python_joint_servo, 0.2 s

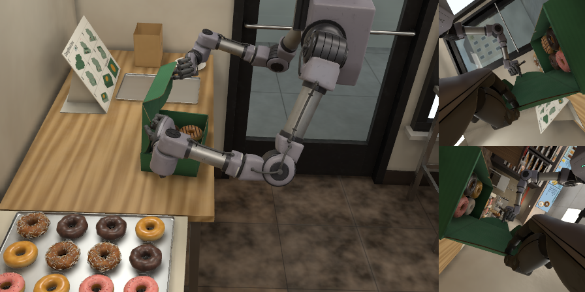R joints 13 26 92 112 -74 -153, 547 -183 1055, 79 61 -12, -59 79 17, 0, tips 14 37 123, 21 50 123, 5 44 67, -11 40 59, -27 38 54. L joints 12 26 93 112 -73 -153, 545 186 1056, 79 -60 -12, 58 80 -16, 0, tips 15 -37 123, 21 -50 123, 5 -44 67, -11 -40 59, -27 -37 54. Torso joints 559. Base. Camera 219 1504 1922, 6 -82 -57, -99 -11 5
right.servo_j([0.219, 0.449, 1.611, 1.949, -1.283, -2.668])
right.gripper.move(0.000)
right.move_thumb(0.014, 0.037, 0.123)
right.move_index(0.021, 0.050, 0.123)
right.move_middle(0.005, 0.044, 0.067)
right.move_ring(-0.011, 0.040, 0.059)
right.move_little(-0.027, 0.038, 0.054)
left.servo_j([0.209, 0.462, 1.622, 1.958, -1.274, -2.669])
left.gripper.move(0.000)
left.move_thumb(0.015, -0.037, 0.123)
left.move_index(0.021, -0.050, 0.123)
left.move_middle(0.005, -0.044, 0.067)
left.move_ring(-0.011, -0.040, 0.059)
left.move_little(-0.027, -0.037, 0.054)
torso.move(0.559)
base.move(0.000, 0.000, 0.000)

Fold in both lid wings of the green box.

right.servo_j([0.153, 0.437, 1.638, 2.040, -1.213, -2.692])
right.move_thumb(0.016, 0.047, 0.120)
right.move_index(0.021, 0.047, 0.122)
right.move_middle(0.005, 0.044, 0.064)
right.move_ring(-0.011, 0.041, 0.058)
right.move_little(-0.027, 0.039, 0.053)
left.servo_j([0.137, 0.447, 1.653, 2.054, -1.192, -2.697])
left.move_thumb(0.016, -0.046, 0.120)
left.move_index(0.021, -0.046, 0.122)
left.move_middle(0.005, -0.044, 0.065)
left.move_ring(-0.011, -0.041, 0.057)
left.move_little(-0.027, -0.038, 0.053)
